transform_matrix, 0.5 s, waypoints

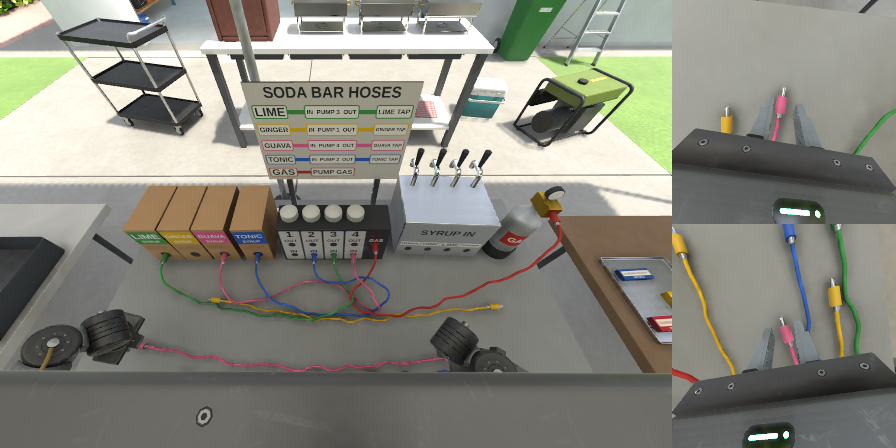R 225 -334 65, -1 -41 -91, -100 1 0, 28. L 255 583 67, 7 41 -91, 99 -16 0, 28. Base. Head 0 54. Camera 123 1 823, 58 0 -81, 0 -100 0
right matrix: -0.010 -1.000 -0.007 0.225 -0.912 0.012 -0.409 -0.334 0.410 0.002 -0.912 0.065; gripper: 0.028
left matrix: 0.147 0.987 0.065 0.255 0.896 -0.161 0.415 0.583 0.420 -0.002 -0.908 0.067; gripper: 0.028
base: 0.000 0.000 0.000
head: 0.003 0.948

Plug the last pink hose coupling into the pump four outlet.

right matrix: 0.088 -0.995 0.038 0.227 -0.903 -0.096 -0.420 -0.325 0.421 0.003 -0.907 0.036
left matrix: 0.127 0.990 0.057 0.255 0.904 -0.139 0.404 0.581 0.408 0.000 -0.913 0.026
